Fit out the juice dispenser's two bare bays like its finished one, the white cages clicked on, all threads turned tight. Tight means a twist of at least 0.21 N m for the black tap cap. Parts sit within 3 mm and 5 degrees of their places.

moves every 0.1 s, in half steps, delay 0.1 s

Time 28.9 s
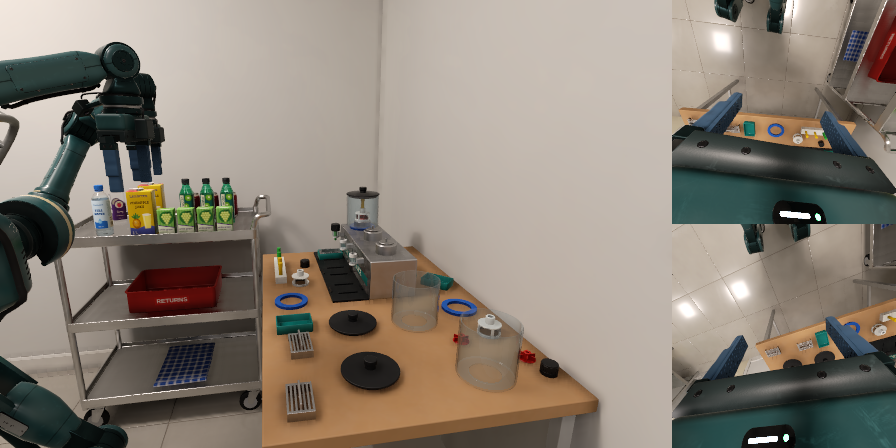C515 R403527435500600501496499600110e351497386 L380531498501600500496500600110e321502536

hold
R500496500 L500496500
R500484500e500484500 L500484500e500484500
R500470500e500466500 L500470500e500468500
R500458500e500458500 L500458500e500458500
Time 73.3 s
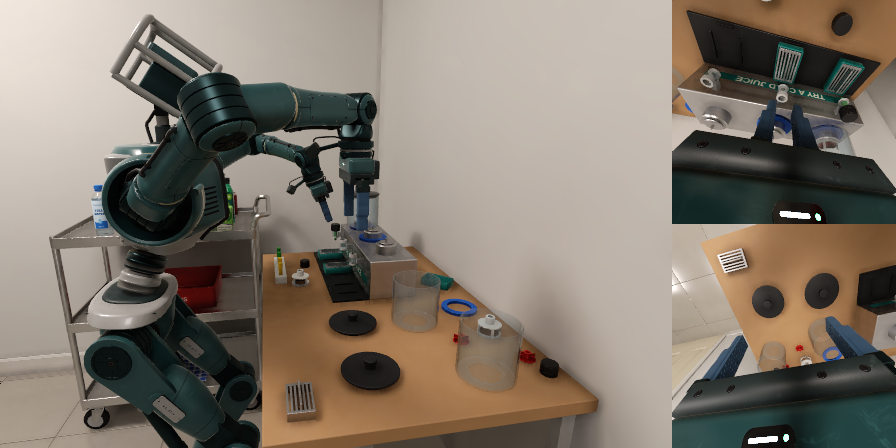C515 R509547443500600501484499599110e459496387 L496575567534594506482500598022e424515615

B511514533
B516522549
B519527559
B520529564
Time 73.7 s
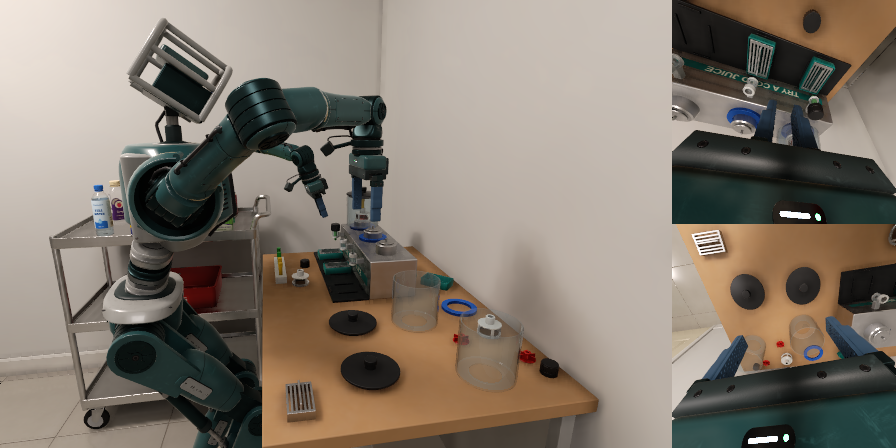C515 R519547469500600501470499595110e477496407 L489576590532594511469500595022e411515628

B520529564
B519527559
B516522549
B511515535
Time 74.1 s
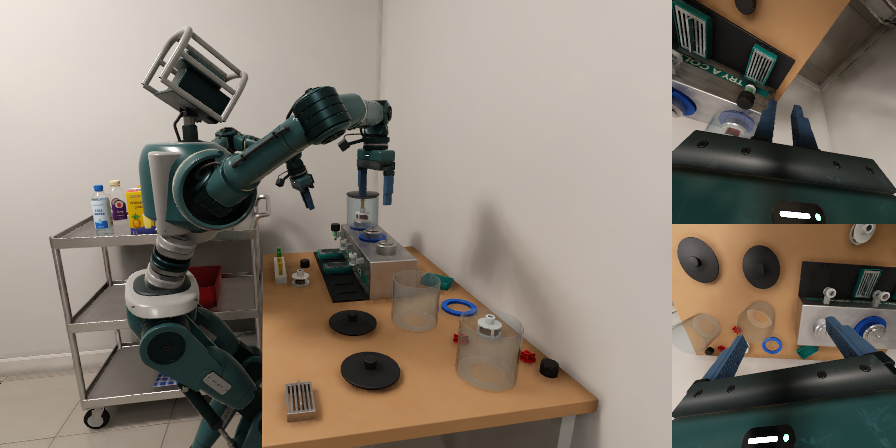C515 R526547507500600500454500589110e496496438 L474576620530594516453500588022e391515643

B505508518
hold
hold
hold
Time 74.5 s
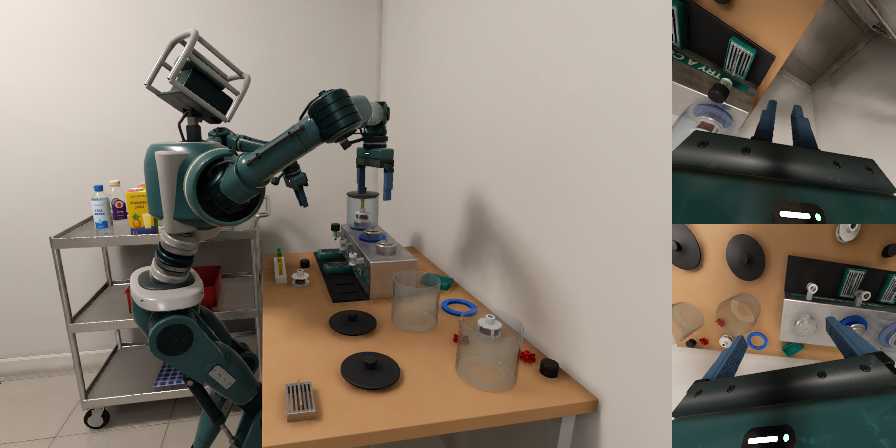C515 R526547513500600500451500587110e498496443 L471576624530594517450500586022e387515645

hold
hold
hold
R500498500 L500498500
R495484505 L497490504498500504500
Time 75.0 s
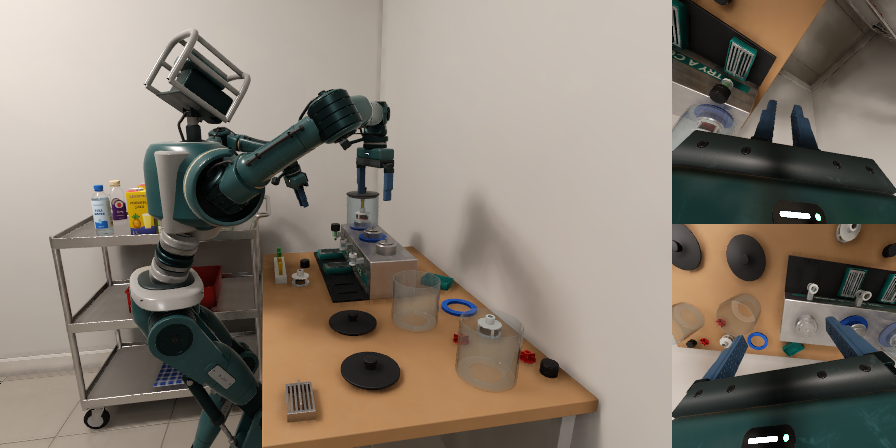C515 R526547513500600501451499587110e498496443 L471576624530594517450500586022e387515645

R486470514500500500460 L491480511495500509500
R465482528500500500460 L485482522492500513500
R447506543500500500460 L476490533490500517500
R436530554500500500460e502484534 L467494544487500524500
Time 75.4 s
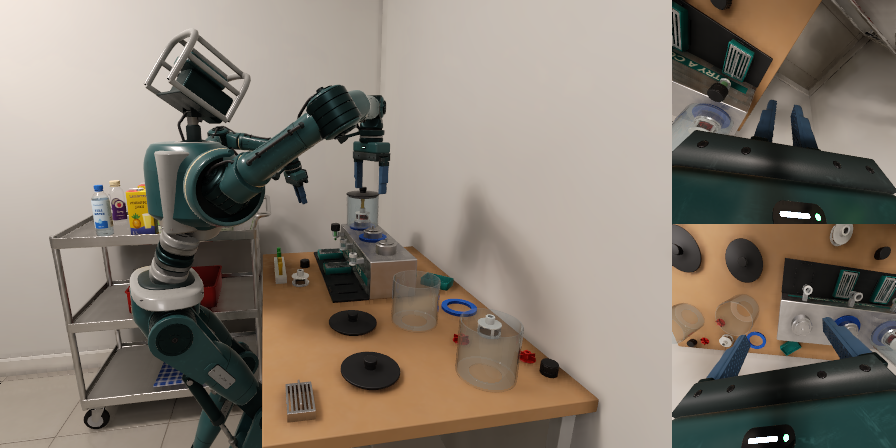C515 R521544517500600501451499587093e498493447 L468572628522597513450500587022e385515645

R431546559500500500460e503482544 L464494551485500526500
R429554559500500500460e506488552 L467496546487500524500
R429556559500500502460e507490558 L472500538490500519500
R429556559 L483510524494500513500
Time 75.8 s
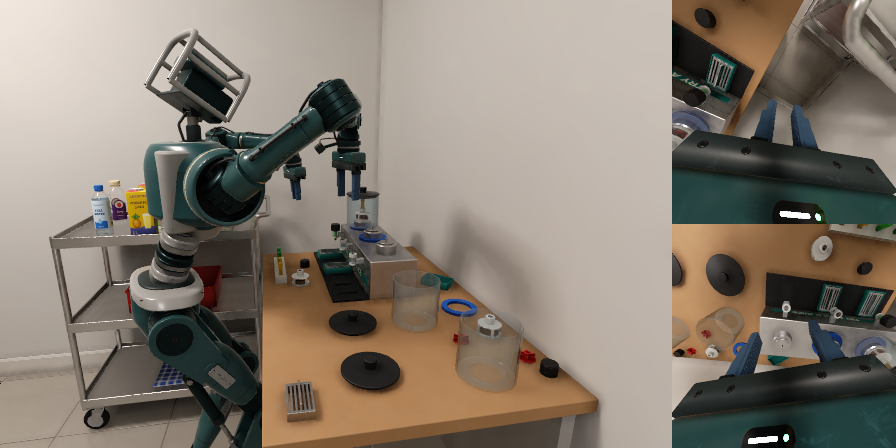C515 R505554530500600500451500587057e499489458 L461571638504600502450500587022e384515645

R429556559 L490516513497500506500
R429556559 L497512506
R429554559e496496585
R431554559e489496590
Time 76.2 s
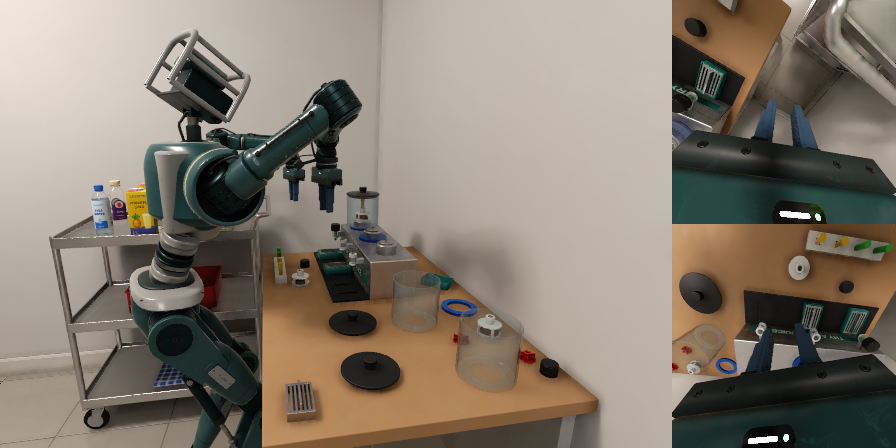C515 R489566544500600500451500587031e500488476 L459574641500600500450500587022e384516646

R431556559500498500500
R431556559
R429554559
R429554559e469518594
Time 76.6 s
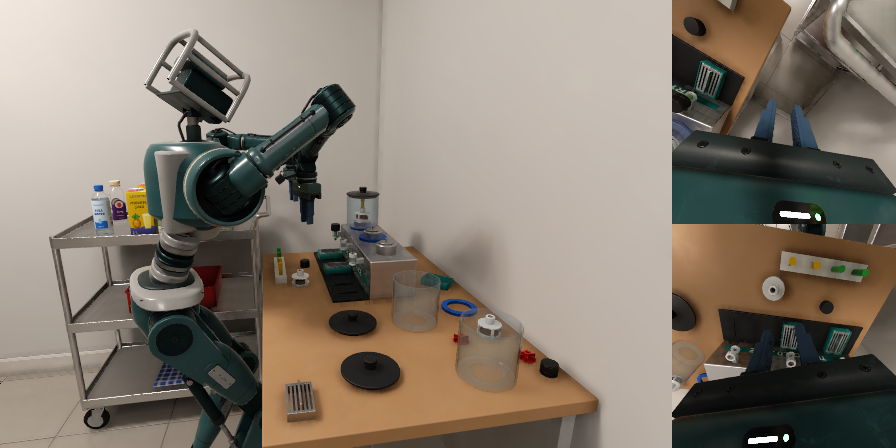C515 R474579557500600499450500587031e496491497 L459574641500600500450500587022e384516646

R429556559
R431558559
R434556556
R447554545
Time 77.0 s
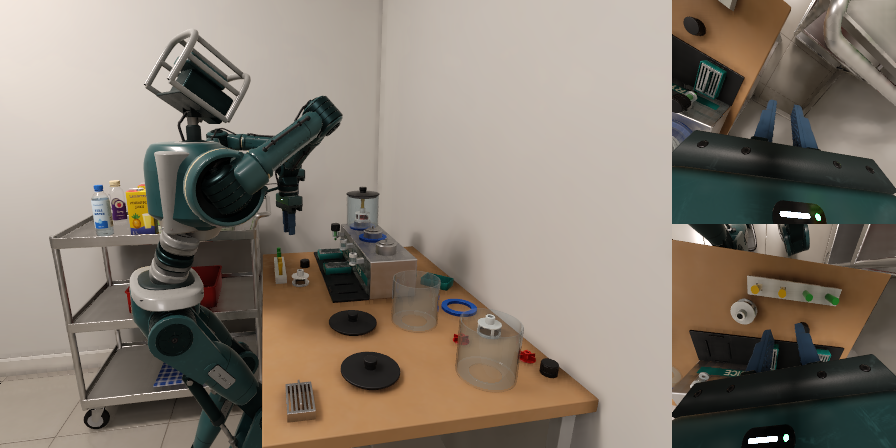C515 R458591570500600499450501587031e488498517 L459574641500600500450500587022e384516646

R462550533
R480544517
R495534505e508532513
R502518500e514524502
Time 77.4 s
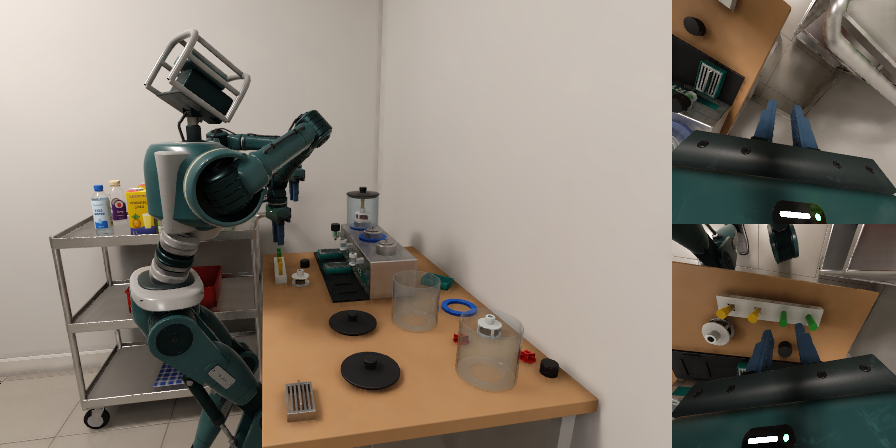C515 R451602576500600500450500587031e485505525 L459574641500600500450500587022e384516646

hold
R500500500
L498500500
hold
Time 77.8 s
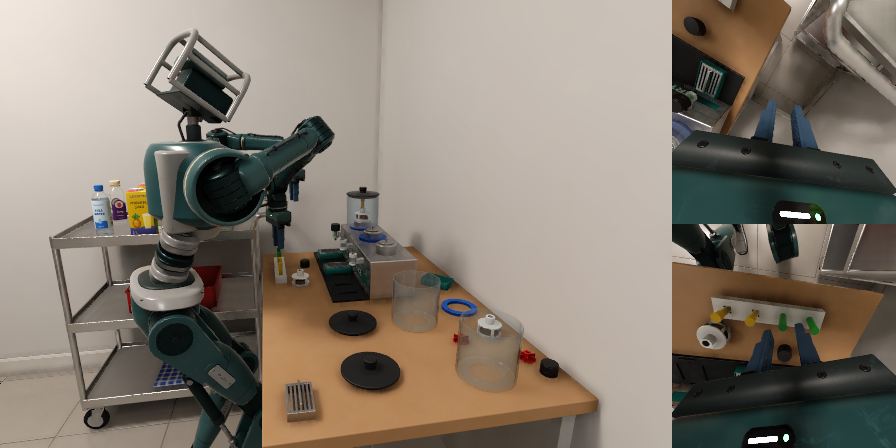C515 R451603576500600500450500587031e486507525 L459574641500600500450500587022e384516646

hold
hold
R502516498e508520501
R502532498e516538502
R502534498e515538504
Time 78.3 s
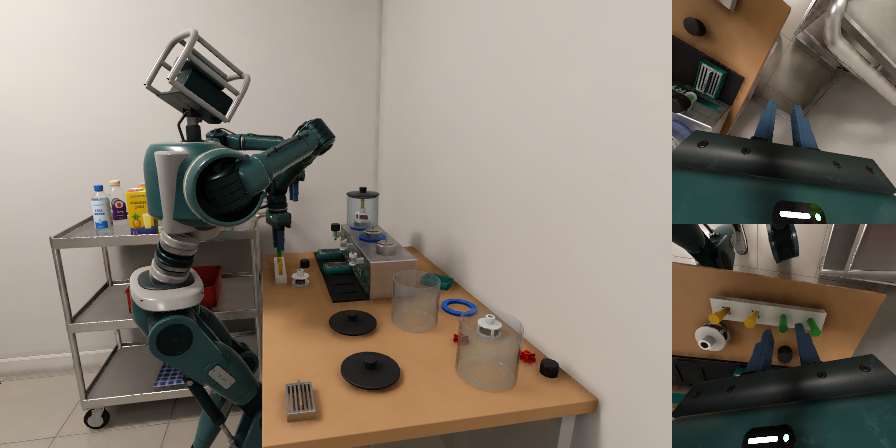C515 R451607576500600500450500587031e488511525 L459574641500600500450500587022e384517646

R502526500e510528503
R500514500e506516501
R500504500
hold
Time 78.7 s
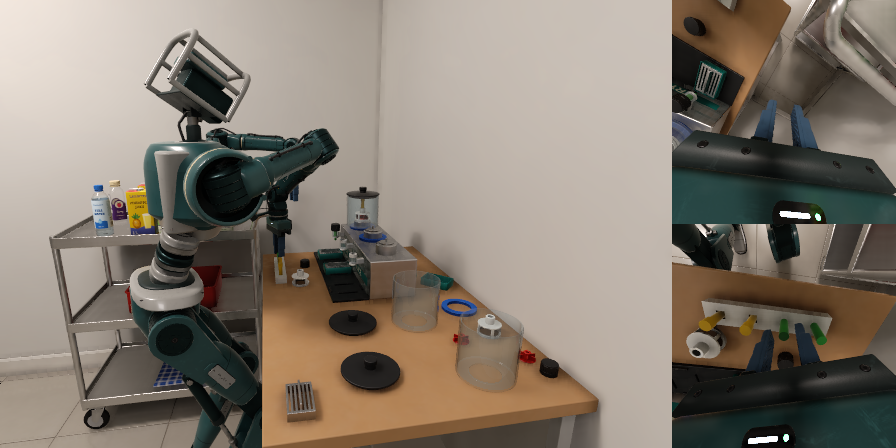C515 R452611576500600500450500587031e489515526 L459574641500600500450500587022e384516646

R500500500500500500478
hold
R500502500
hold
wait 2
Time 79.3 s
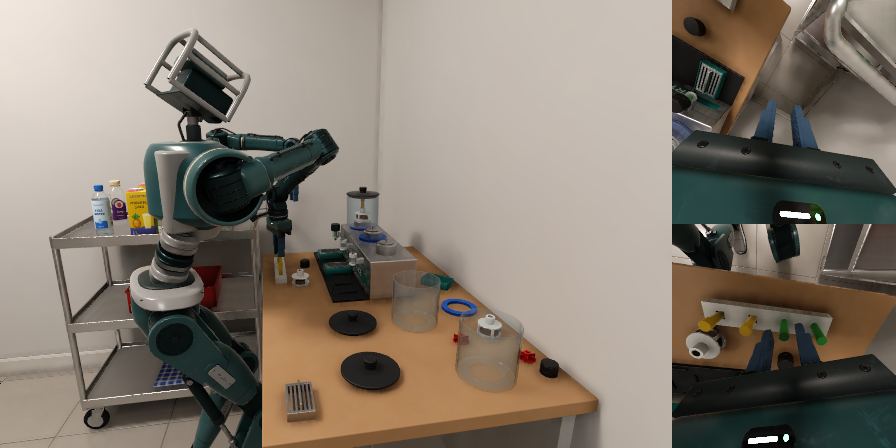C515 R452611576500600500450500587020e489515526 L459574641500600500450500587022e384516646

hold
hold
hold
hold
R500500500500500500496
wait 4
R500480500
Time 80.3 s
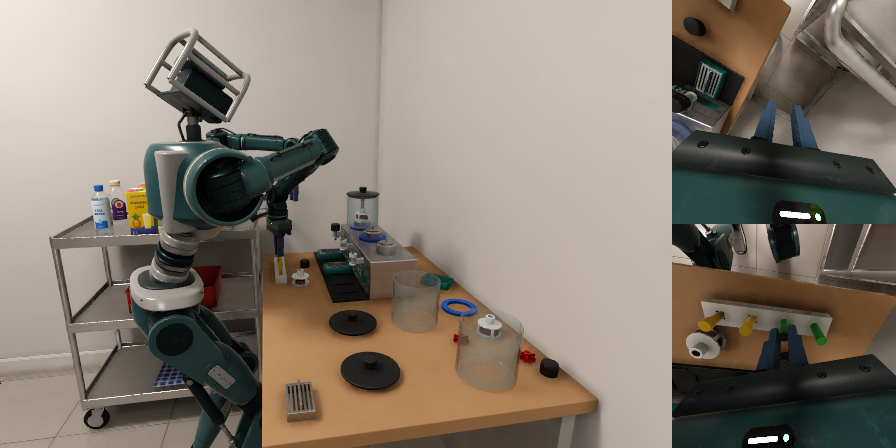C515 R452611576500600500450500587012e489515526 L459574641500600500450500587022e384516646

R502460500
R506444499
R516434498
R538434495
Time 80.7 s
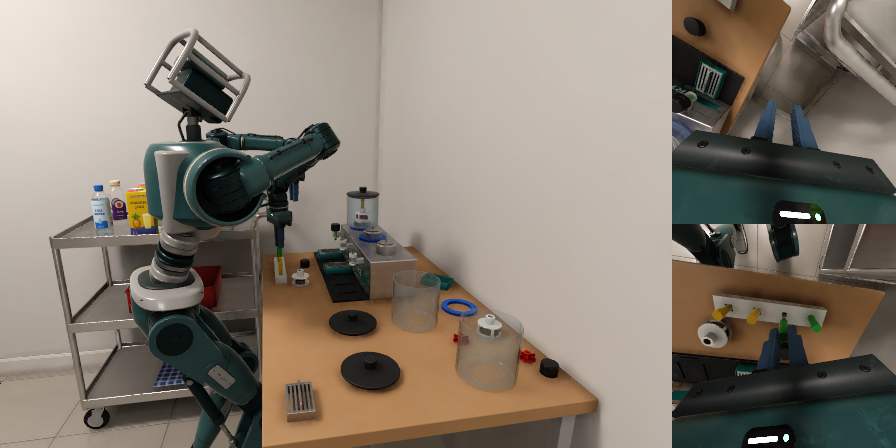C515 R454597575500600500450500587012e491509521 L459574641500600500450500587022e384516646

R562440493
R579452488
R591460487
R597464488e528490446
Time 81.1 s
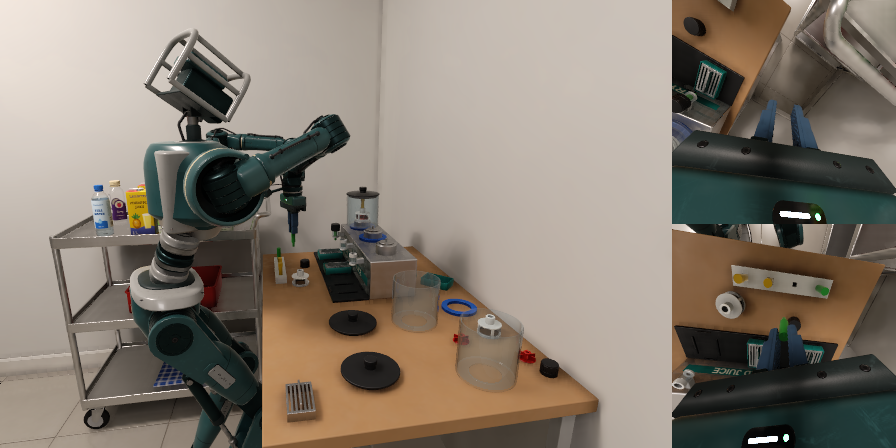C515 R473587573499600500450500587012e498505509 L459574641500600500450500587022e384516646

R597466488
R595464486
R595464486
R593466489
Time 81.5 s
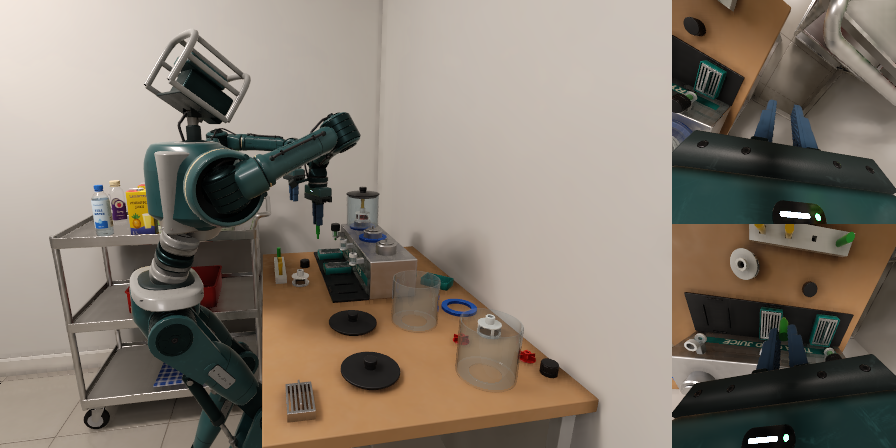C515 R491580570499600500450500587012e503505499 L459574641500600500450500587022e384517646

R587472489
R569486492
R550502494
R526516497e504506498
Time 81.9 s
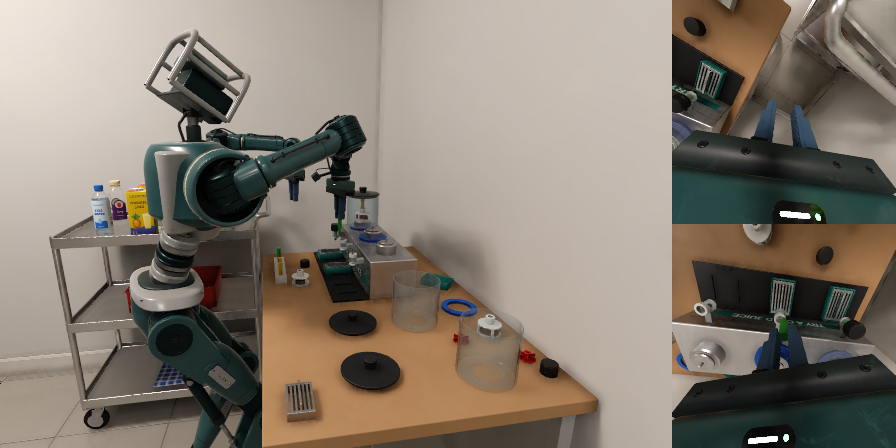C515 R507576568499600500450500587012e506507495 L459574641500600500450500587022e384517646

R508522499e502504502
R500516500
hold
hold
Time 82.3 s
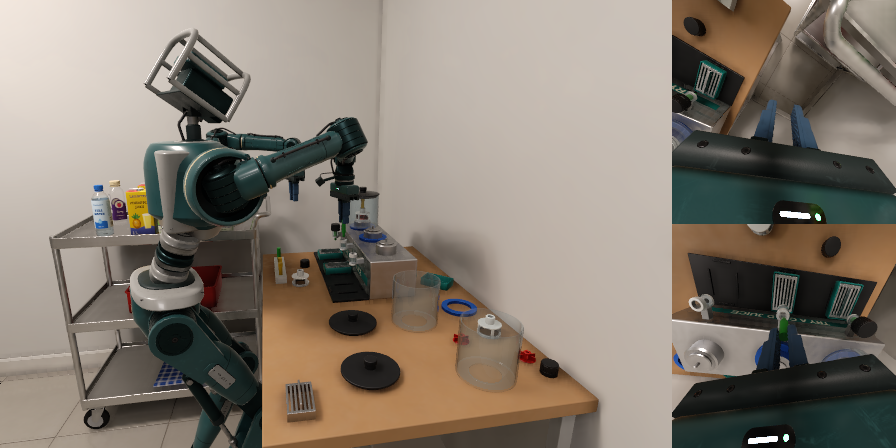C515 R508580568500600500450500587012e506507495 L459574641500600500450500587022e384516646

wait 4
R498516498
R498530496
R500534498
R500528500
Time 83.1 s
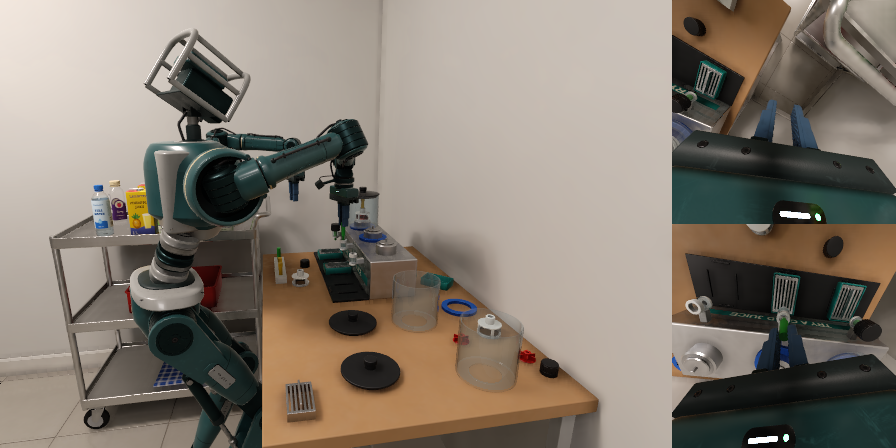C515 R508584567500600500450500587012e507510495 L459574641500600500450500587022e384516646

R498516500
hold
hold
R500500498
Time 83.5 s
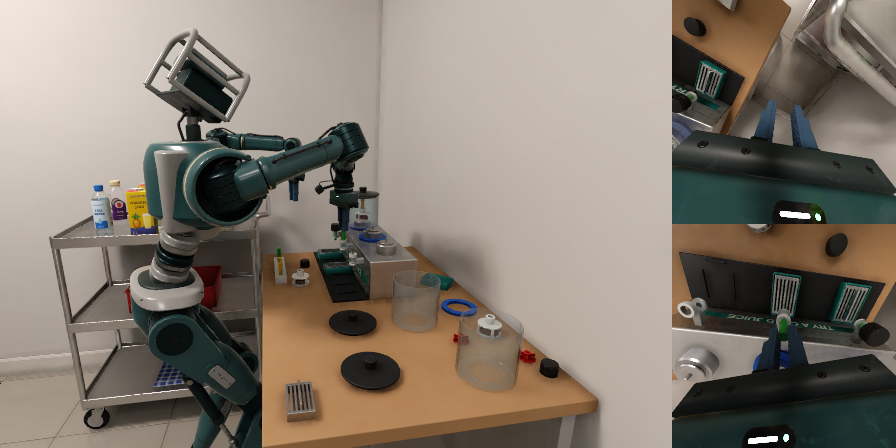C515 R508586567500600500450500587012e507510495 L459574641500600500450500587022e384516646

R500496498
hold
hold
R500504502
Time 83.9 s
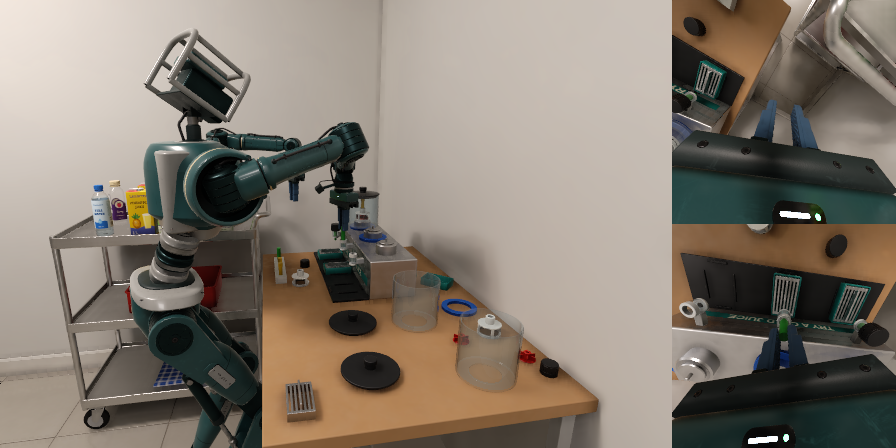C515 R508585567500600500450500587012e507510495 L459574641500600500450500587022e384516646

R500510502
R500508500
hold
hold
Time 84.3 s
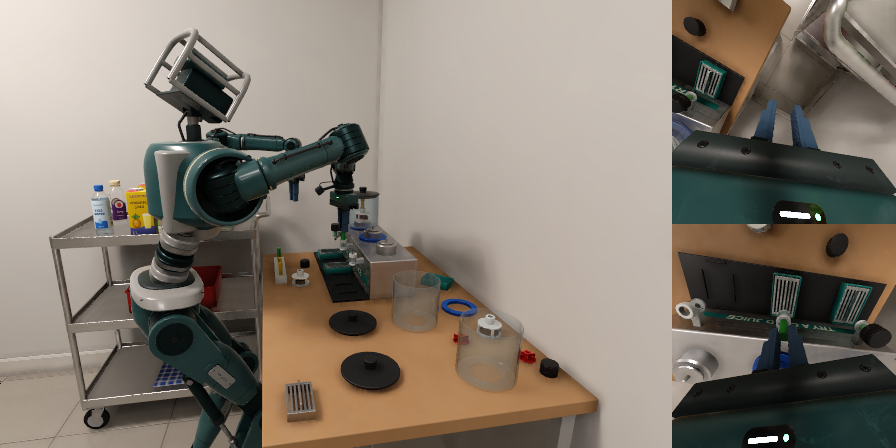C515 R508587567500600500450500587012e507511495 L459574641500600500450500587022e384516646

hold
R500514500
R500528500
R500532500
R500526500
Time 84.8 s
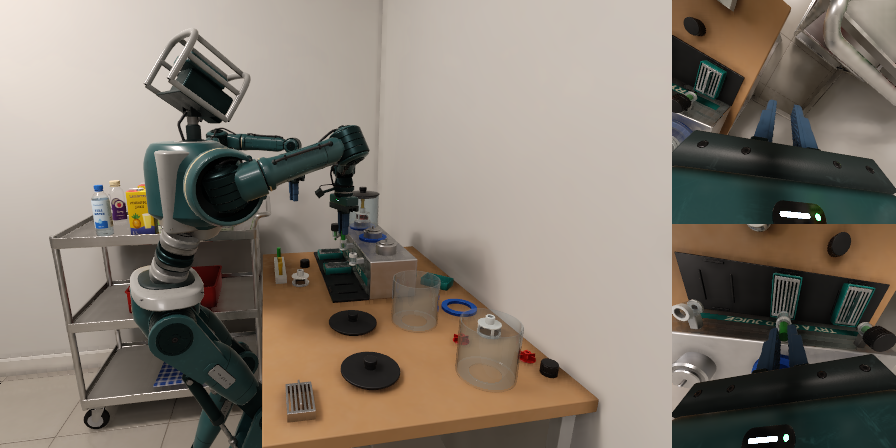C515 R508591567500600500450500587012e508513496 L459574641500600500450500587022e384516646

R498514500
hold
hold
R500500500
